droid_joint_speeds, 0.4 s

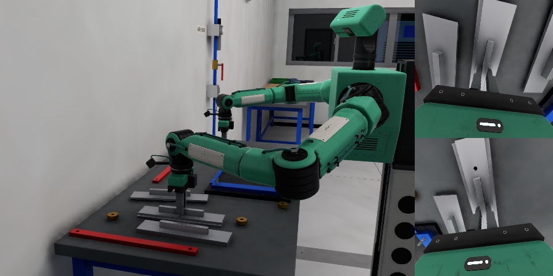R joints 77 56 -83 94 82 -86 34, 614 -359 896, 0 1 -100, 7 -100 -1, 12. L joints 56 61 -59 96 74 -92 31, 585 417 880, 1 0 -100, 0 -100 0, 12. Torso joints 629. Base. Camera 251 1453 1356, 23 -95 -23, -97 -24 1

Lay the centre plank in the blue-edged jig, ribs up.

[0.16, 0.00, 0.06, 0.36, 0.10, -0.21, 0.37, 1.00, 0.00, 0.00, 0.00, 0.00, 0.00, 0.00, 0.00, 1.00, 0.002, 0.000, 0.000, 0.000]
